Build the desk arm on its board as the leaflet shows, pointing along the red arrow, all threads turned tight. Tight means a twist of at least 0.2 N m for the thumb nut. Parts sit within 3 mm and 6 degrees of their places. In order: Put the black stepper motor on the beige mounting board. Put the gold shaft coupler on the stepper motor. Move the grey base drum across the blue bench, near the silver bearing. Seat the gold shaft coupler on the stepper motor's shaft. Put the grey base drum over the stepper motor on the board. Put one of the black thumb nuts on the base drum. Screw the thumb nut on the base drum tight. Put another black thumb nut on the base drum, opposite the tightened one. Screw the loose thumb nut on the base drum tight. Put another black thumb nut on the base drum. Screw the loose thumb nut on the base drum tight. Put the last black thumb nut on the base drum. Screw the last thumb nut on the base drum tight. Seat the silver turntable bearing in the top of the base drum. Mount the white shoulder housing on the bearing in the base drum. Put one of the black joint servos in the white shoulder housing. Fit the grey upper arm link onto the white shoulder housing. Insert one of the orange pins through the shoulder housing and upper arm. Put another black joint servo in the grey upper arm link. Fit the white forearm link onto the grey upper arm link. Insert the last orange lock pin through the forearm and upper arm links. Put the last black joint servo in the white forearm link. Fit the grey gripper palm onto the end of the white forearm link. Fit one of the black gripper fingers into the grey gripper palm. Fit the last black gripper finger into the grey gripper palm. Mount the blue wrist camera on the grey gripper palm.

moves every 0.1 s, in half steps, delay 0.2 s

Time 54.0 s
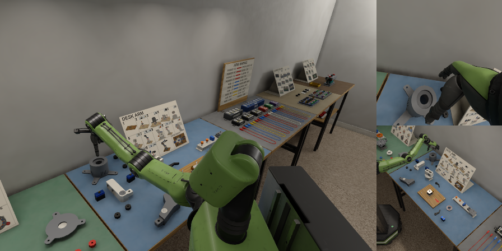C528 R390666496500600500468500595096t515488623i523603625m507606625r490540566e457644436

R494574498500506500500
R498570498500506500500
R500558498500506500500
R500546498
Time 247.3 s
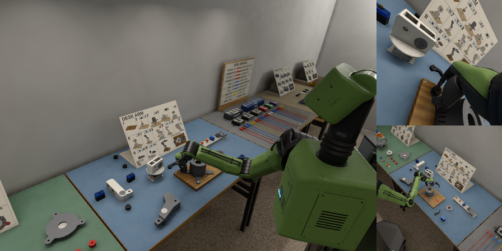C528 R499696499518598512447500585019t515523624i515571626m506543574r490540566e575662457

R500500498506484496500
R500500498502494498500
hold
hold
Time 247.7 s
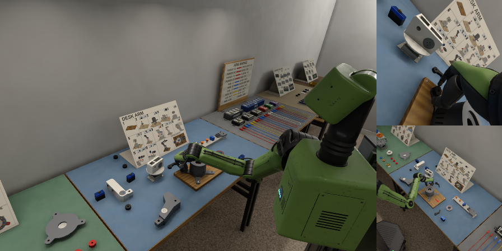C528 R499696499518596521434496575020t515522624i515571626m506543574r490540566e579663457

Rt500504500i500495500
Rt500505500i500494500
Ri500494500
Rt500504500i500494500
Rt499503500i500494499
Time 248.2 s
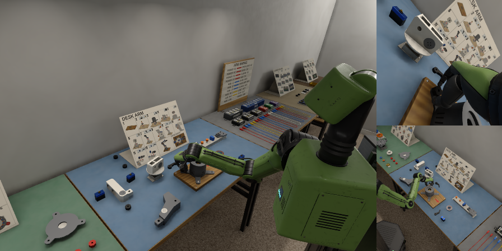C528 R499696498518596521434496575016t515525624i515568626m506543574r490540566e579663457

Rt500503500i500499499
Rt500501500i501495499
Rt500505499i501491498m500500498r500501499
Rt501509498i502487497m500500497r500500497
Rt501511497i502486496m500500497
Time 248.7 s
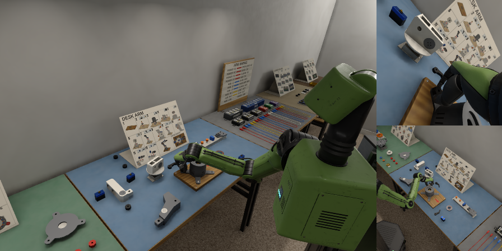C528 R499696498518596521434496575011t515528624i515565626m506543574r490540566e579663457

Ri502486496m500500497r500500497
Rm500500497r500500497
Rm500500497r500500497
Rm500500497r500500497
hold
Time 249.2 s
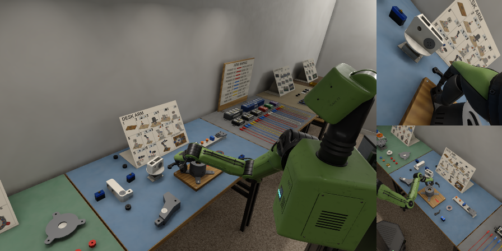C528 R499696499518596521434496575010t515529624i516564626m506544570r490540562e579663457

Rm500500497r500501497
hold
Rm500500497r500501498
hold
Rm500501498r500501499
hold
